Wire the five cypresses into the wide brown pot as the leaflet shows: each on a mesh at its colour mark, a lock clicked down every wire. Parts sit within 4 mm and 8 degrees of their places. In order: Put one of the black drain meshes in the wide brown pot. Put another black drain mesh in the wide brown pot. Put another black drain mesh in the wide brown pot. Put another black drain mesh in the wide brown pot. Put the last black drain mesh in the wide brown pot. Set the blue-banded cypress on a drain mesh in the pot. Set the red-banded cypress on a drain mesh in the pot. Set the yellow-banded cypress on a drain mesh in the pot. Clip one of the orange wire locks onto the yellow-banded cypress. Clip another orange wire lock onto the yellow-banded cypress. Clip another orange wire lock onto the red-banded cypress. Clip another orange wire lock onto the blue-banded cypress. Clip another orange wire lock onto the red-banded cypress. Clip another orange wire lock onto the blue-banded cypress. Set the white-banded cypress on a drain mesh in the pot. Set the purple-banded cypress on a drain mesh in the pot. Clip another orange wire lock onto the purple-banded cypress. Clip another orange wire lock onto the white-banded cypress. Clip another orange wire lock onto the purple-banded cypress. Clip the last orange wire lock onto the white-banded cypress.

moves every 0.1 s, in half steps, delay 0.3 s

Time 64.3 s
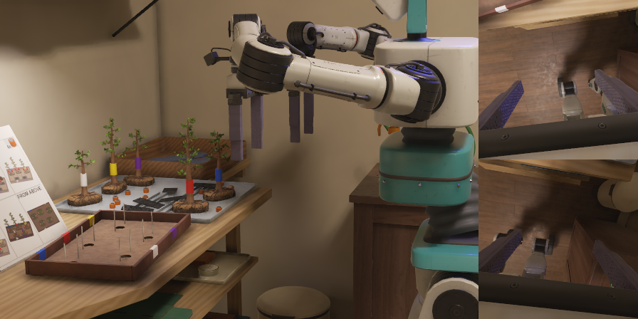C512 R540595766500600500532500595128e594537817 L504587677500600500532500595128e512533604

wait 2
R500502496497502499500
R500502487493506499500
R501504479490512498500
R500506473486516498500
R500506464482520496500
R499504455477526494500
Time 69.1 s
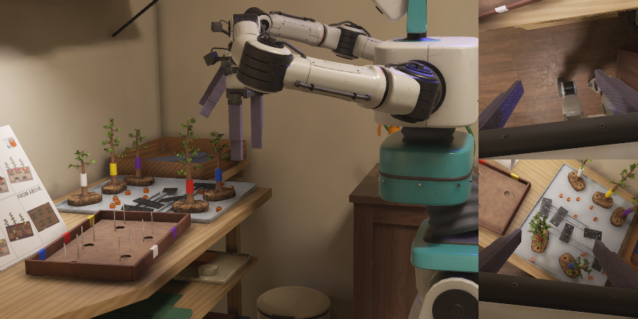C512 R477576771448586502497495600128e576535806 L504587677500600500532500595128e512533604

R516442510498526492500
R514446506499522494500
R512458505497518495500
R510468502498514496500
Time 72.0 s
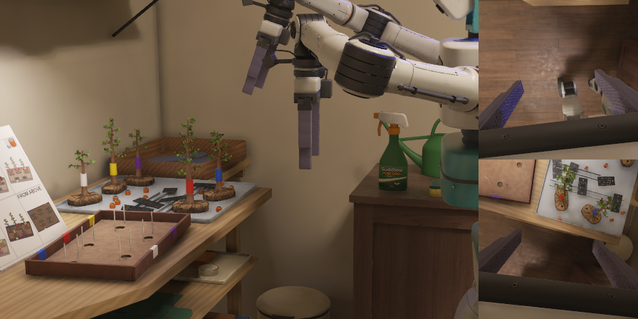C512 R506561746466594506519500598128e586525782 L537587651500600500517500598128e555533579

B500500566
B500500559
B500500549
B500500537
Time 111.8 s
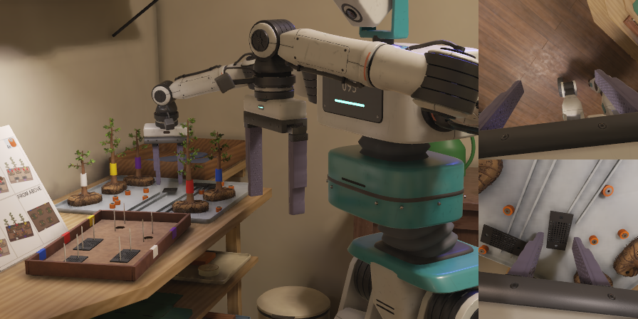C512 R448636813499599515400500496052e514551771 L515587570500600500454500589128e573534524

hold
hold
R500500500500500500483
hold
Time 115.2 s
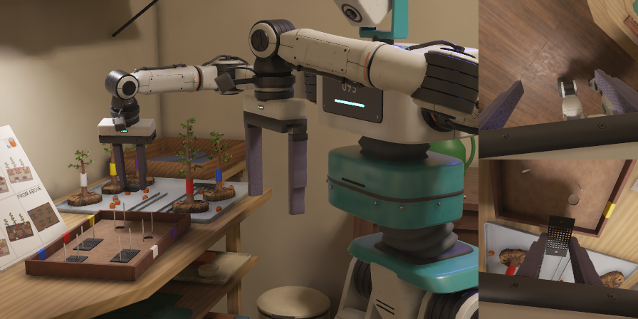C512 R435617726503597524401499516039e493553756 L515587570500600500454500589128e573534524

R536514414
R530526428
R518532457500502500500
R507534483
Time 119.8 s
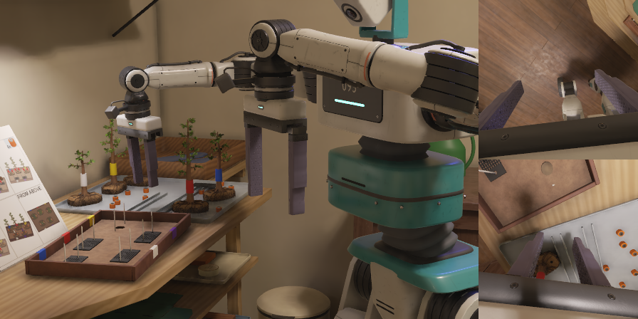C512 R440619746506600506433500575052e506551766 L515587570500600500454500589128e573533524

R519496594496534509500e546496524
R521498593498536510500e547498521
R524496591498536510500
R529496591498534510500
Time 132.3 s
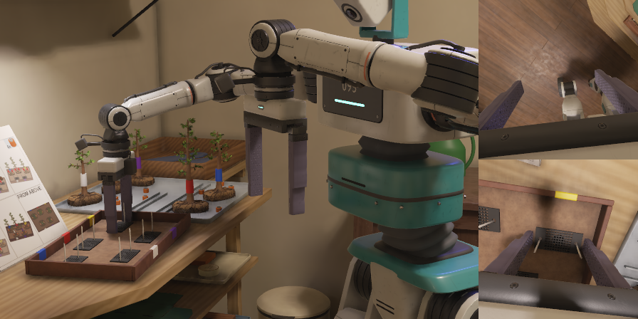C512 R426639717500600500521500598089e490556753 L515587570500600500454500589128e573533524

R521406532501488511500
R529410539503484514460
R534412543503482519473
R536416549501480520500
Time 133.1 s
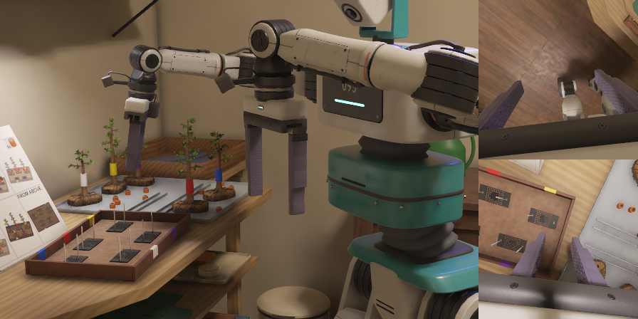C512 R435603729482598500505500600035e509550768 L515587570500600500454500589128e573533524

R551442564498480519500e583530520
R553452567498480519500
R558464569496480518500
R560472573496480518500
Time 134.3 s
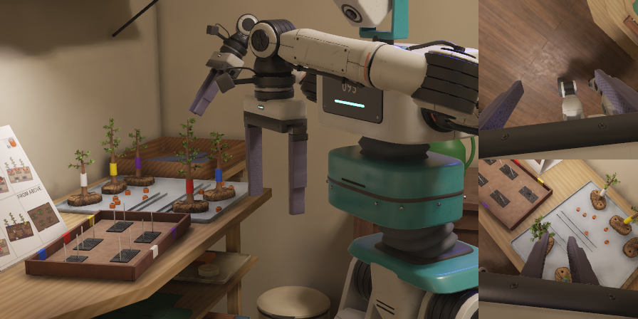C512 R471579774445580476460501592033e565572774 L515587570500600500454500589128e573534524

R550562557490480516500
R548566554491482514500
R545572549491484514500
R538578543493486513500
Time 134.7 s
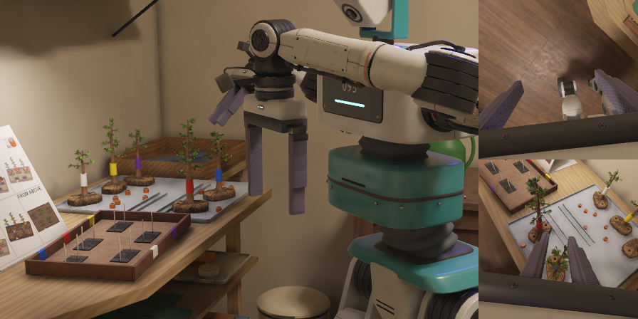C512 R484589789439569461447500584033e571581769 L515587570500600500454500589128e573534524

R524582533497490506500
R509580518499494503500
R494560501
R484534490
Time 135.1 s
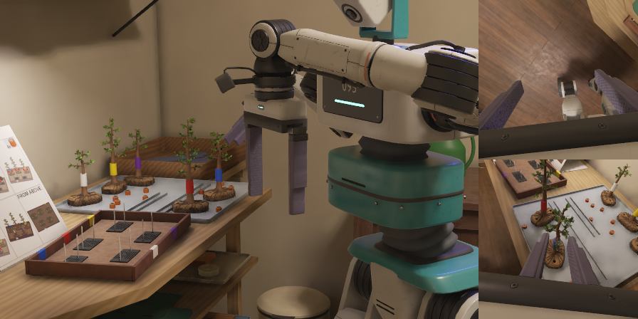C512 R494605800438558448436500577033e568583769 L515587570500600500454500589128e573534524

R488514490
hold
hold
R501500502
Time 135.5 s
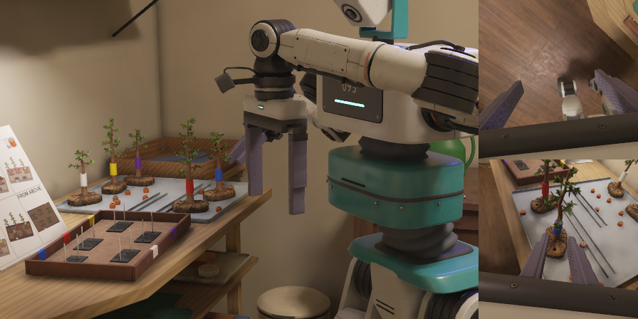C512 R493618801438557446434500575033e564586769 L515587570500600500454500589128e573534524

R500502500
R494504497
R486510489500498500500
R476518481500496500500
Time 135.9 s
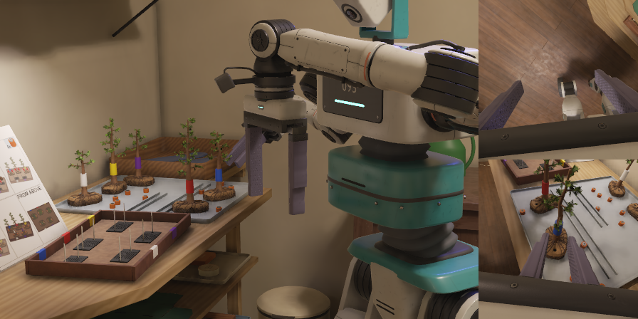C512 R493619800438557446434500575033e565587768 L515587570500600500454500589128e573533524

R470524473500496500500
R466526470
R466526470
R473524474
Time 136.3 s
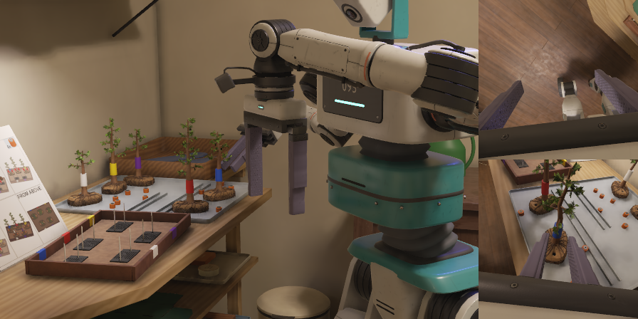C512 R489622797439557445432500574033e564589768 L515587570500600500454500589128e573533524

R479518481
R487510489
R492506493
hold
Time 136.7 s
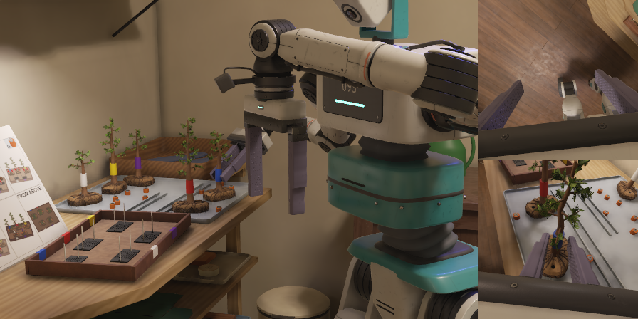C512 R483627791440557445432500573033e562594765 L515587570500600500454500589128e573533524

hold
R500500500500500500477
hold
hold
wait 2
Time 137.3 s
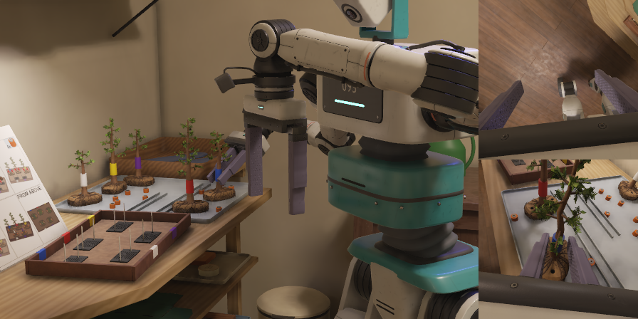C512 R481628790440557445432500573033e562595764 L515587570500600500454500589128e573533524

hold
hold
R500500500500500500495
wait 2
R500472500
R497444499
R487418500500496500500
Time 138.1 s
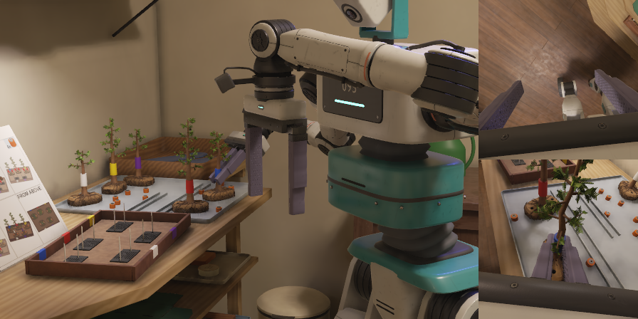C512 R481628790440557445432500573014e562595764 L515587570500600500454500589128e573533524

R478402500498494501500e491448534
R469398496498492501500e483440536
R462398492500490500500e473436534
R453402484500488500500e466434531
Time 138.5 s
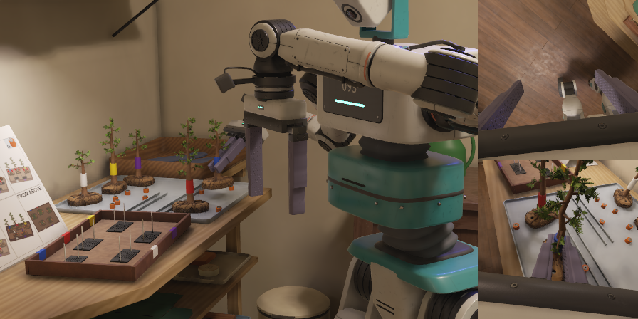C512 R480617790440558444432500573014e561592766 L515587570500600500454500589128e573534524

R450410474500488500500e465434527
R446418460498488501500e467442519
R441428447498488501500e459460512
R439442435501488502500
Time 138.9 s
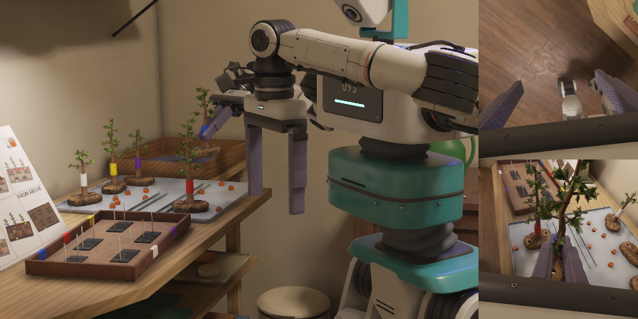C512 R471595788445558440426500567014e556577774 L515587570500600500454500589128e573534524

R439456426501488502500
R442468418498488501500
R443476412498488501500
R444484410500488500500
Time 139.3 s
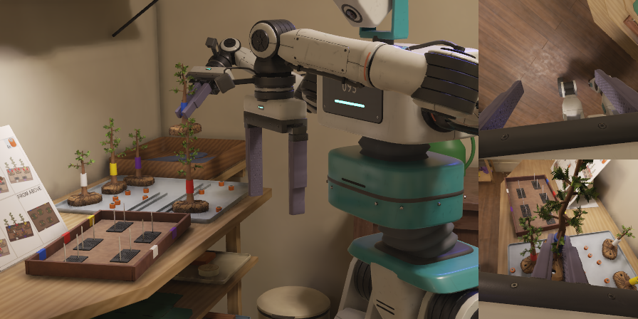C512 R459579776451558435420500560014e547567777 L515587570500600500454500589128e573534524

R446488409500486500500
R450494407500488500500
R450498404499488503500
R452502403499488503500
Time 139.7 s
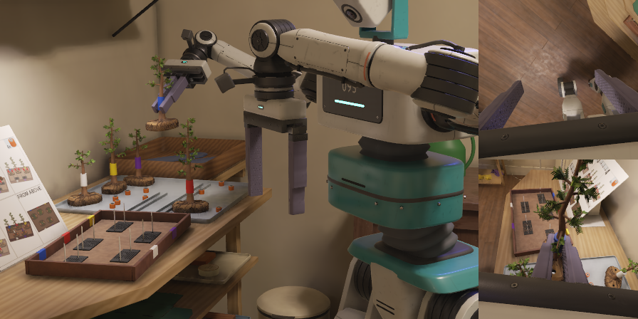C512 R446574757458558430415500552014e538564777 L515587570500600500454500589128e573534525

R453504405500488500500
R457508403500488500500
R458510402500488500500
R461514403500488500500
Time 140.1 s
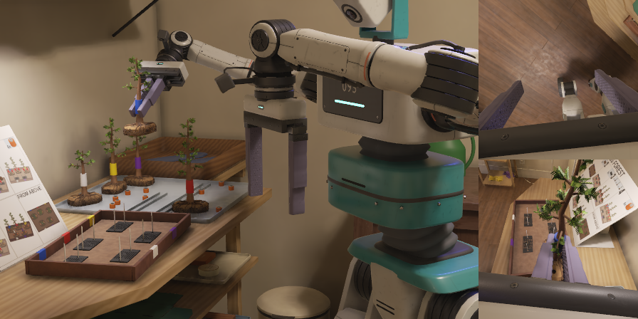C512 R435573735465557426410500543014e528560776 L515587570500600500454500589128e573534525

R465516401501488502500
R466518400499488503500
R468520399498488501500
R471524400500488500500
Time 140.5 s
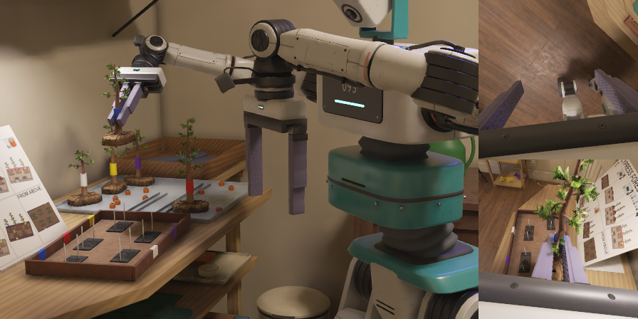C512 R425575713473558423406501534014e517554772 L515587570500600500454500589128e573534525

R474526401500488500500e444476457
R477528399500488500500e444476452
R477530399501490502500e444482448
R478536401501494502500e451490449
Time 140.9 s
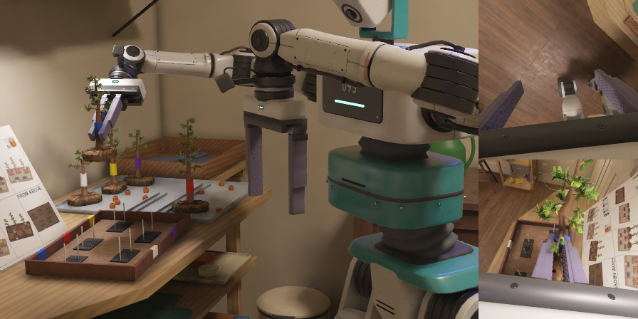C512 R418580691480558421403500524014e504548765 L515587570500600500454500589128e573534525

R480538405500496500500e452502446
R484540412e459518451
R485544422e466526457
R489540445
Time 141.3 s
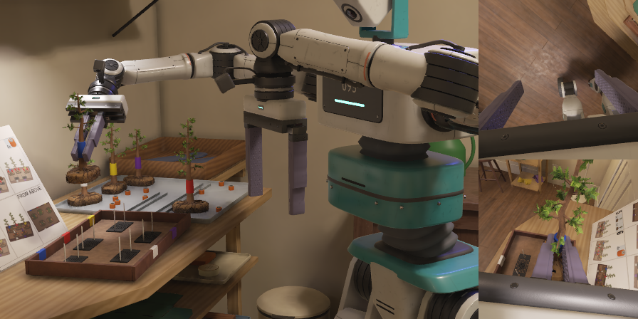C512 R413587668487558420401500516014e491544753 L515587570500600500454500589128e573533524

R495530469
R498514488
hold
hold
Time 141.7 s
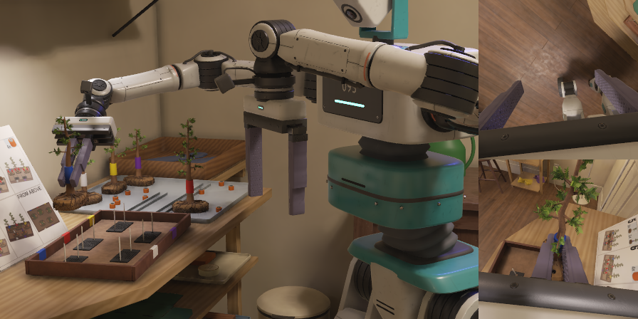C512 R410597651488558419401500515014e483548743 L515587570500600500454500589128e573534524

hold
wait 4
R500508500
R500520500
R502538499e499526498 Le498500501
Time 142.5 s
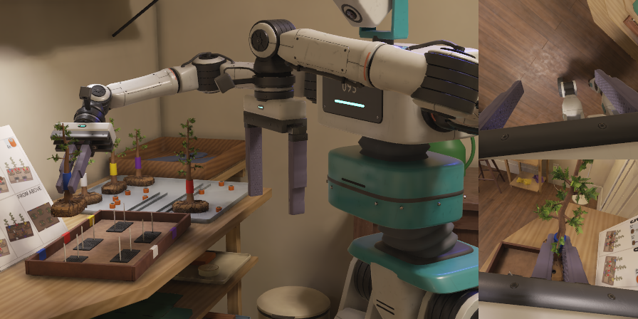C512 R410599649487558419401500516014e482549742 L515587570500600500454500589128e573534524

R500548500e502534499
R500548500
R500540500
R500532500
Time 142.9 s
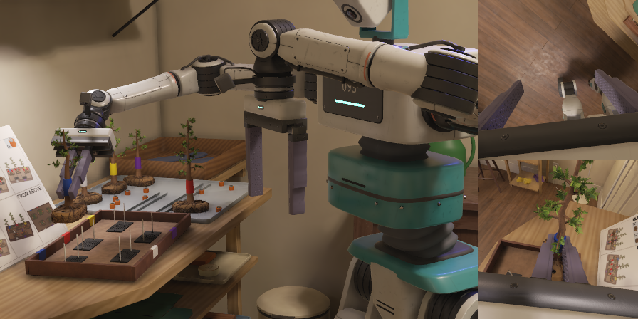C512 R410603649488558419401500515014e482552741 L515587570500600500454500589128e573534524

R500530500e500520496
R500534500e500522496
R500540500e498530492
R501542502e502530495
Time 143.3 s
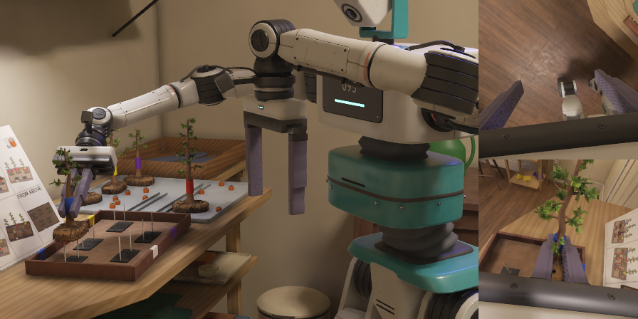C512 R410613649487558419401500515014e482557741 L515587570500600500454500589128e573534524

R501538502
R501528502
R498514501
R498506501
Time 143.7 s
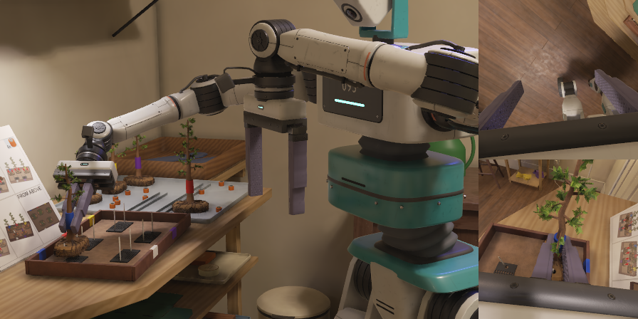C512 R410621649488557419401500515014e482563739 L515587570500600500454500589128e573533524

hold
hold
hold
R501500502500500500511
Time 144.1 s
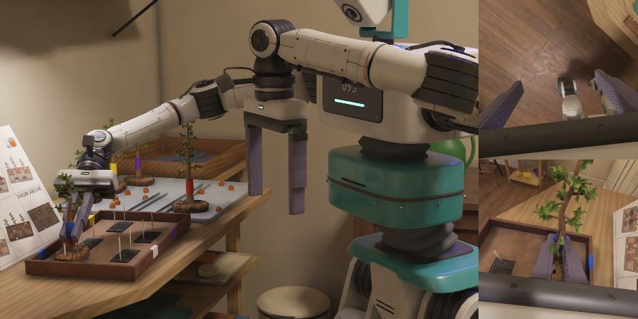C512 R410625649487558419401500516014e482565738 L515587570500600500454500589128e573534524

hold
hold
hold
hold
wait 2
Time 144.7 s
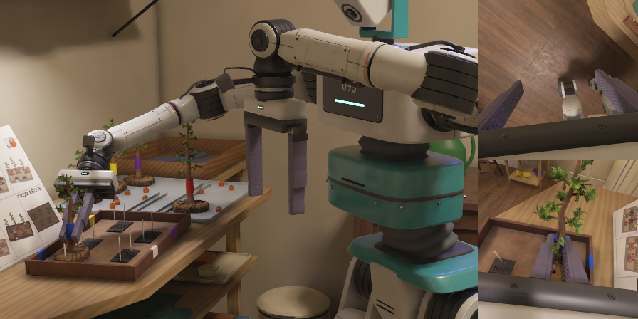C512 R410625649487558419401500516025e482565738 L515587570500600500454500589128e573534524

hold
R504488521
R507472544500500500508
R510458567
R514448579502500499500
R512442584502502499500
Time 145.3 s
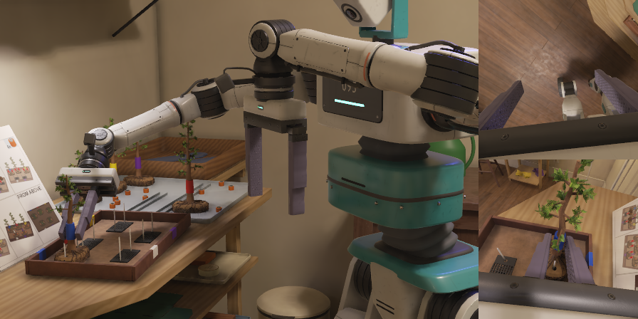C512 R411623652487558419401500516025e483565740 L515587570500600500454500589128e573534524

R513444586502502499500
R514446587502502499500
R515446587502502499500
R517448586502502499500
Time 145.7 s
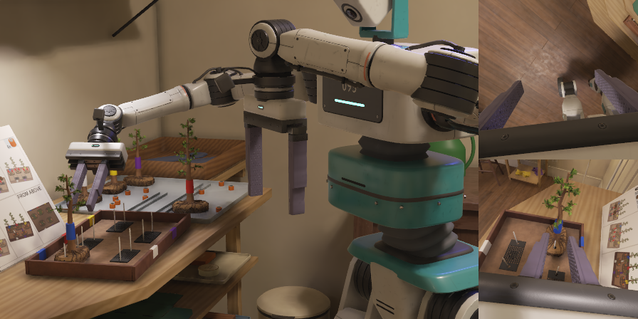C512 R413612670486559420401500517033e489559751 L515587570500600500454500589128e573534524

R518450587502502499500
R520456591504502498500
R523458592504504498500
R526464590
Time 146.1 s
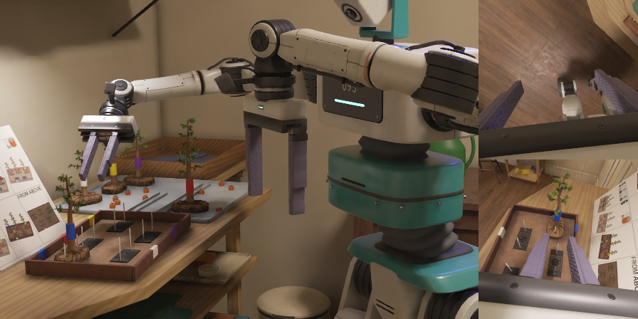C512 R417600690485560421402500519033e499554761 L515587570500600500454500589128e573534524

R529468591502502499500
R531472594502502499500
R535476594502502499500
R537482593504504500500
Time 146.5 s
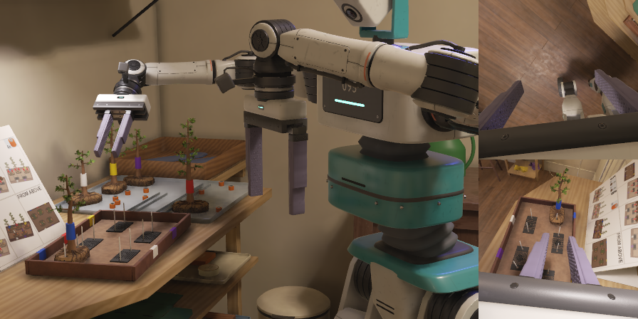C512 R422591710483562423402500522033e507551767 L515587570500600500454500589128e573534524

R539486593e534500518
R543490592502502499500e531504516
R543496592502502499500
R547500591504504498500
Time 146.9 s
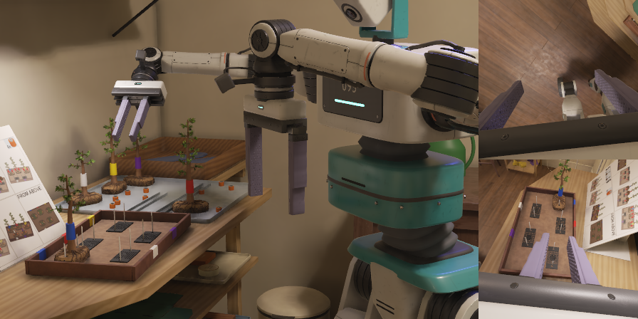C512 R430586731481563425403500525033e516549772 L515587570500600500454500589128e573534524

R549504590504504498500
R552510588504502498500
R556516586504502498500
R557526581504504498500
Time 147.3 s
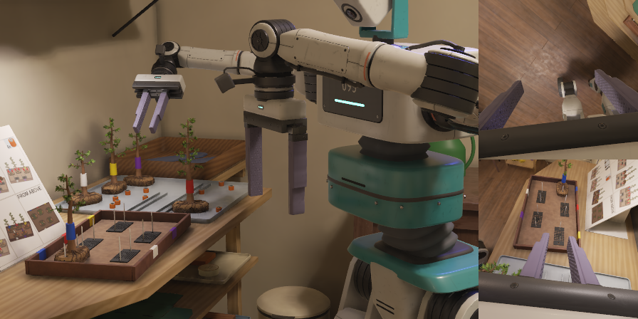C512 R440585752479565427404500527033e523549775 L515587570500600500454500589128e573534524

R561534574
R563546562502502499500
R562560547504504498500
R561574527
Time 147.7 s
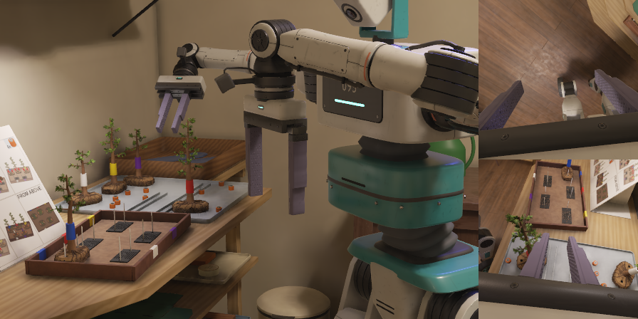C512 R453590771478566428404500529033e529548776 L515587570500600500454500589128e573534524

R555582506503502501500
R537582485
R521572471502500499500
R506552468
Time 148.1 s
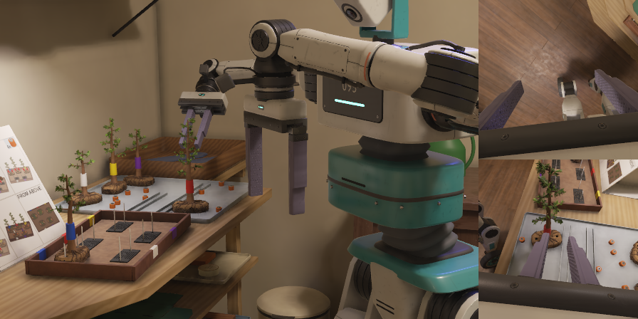C512 R467604779477567430405500531033e538550778 L515587570500600500454500589128e573534524

R495532473
R494514485
hold
hold
